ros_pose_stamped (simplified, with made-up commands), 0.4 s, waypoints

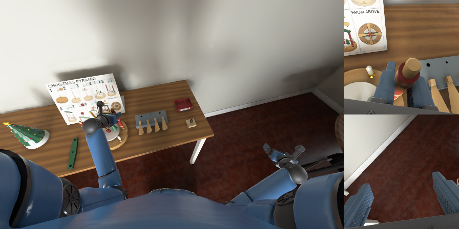R 393 -566 113, 68 -35 -65, -45 -89 0, 94. L 548 367 181, 76 -4 -64, -4 -100 0, 22. Base. Head 3 54. Camera 103 4 826, 58 3 -81, 5 -100 0
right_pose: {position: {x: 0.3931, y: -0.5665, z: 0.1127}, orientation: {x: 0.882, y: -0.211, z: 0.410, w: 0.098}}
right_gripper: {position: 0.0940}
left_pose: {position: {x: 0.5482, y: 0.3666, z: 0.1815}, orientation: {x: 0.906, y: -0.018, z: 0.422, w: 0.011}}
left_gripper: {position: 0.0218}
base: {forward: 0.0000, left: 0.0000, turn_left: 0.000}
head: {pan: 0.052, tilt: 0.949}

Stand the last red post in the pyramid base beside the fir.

right_pose: {position: {x: 0.3931, y: -0.5660, z: 0.1133}, orientation: {x: 0.882, y: -0.211, z: 0.410, w: 0.098}}
left_pose: {position: {x: 0.5482, y: 0.3666, z: 0.1715}, orientation: {x: 0.907, y: -0.018, z: 0.422, w: 0.011}}
left_gripper: {position: 0.0000}
base: {forward: 0.0002, left: 0.0001, turn_left: 0.000}
